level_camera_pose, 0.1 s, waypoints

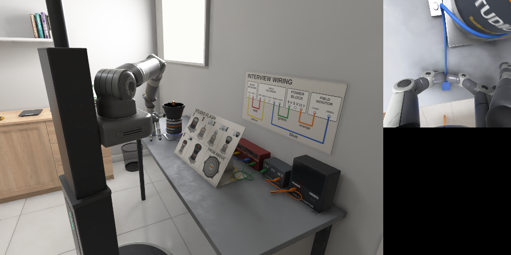R -270 572 1468, 7 100 -5, 25 -6 -97, 0, tips 0 -15 158, 30 118 162, 0 8 160, -30 120 161. Base. Camera 579, 0 33 94, 100 -1 0
R433643617507600495525494403000t500500500i500500500m500500500r500500500 B500500500

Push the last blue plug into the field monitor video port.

R433641617506600495525494403000t500504498m500494497r500497503
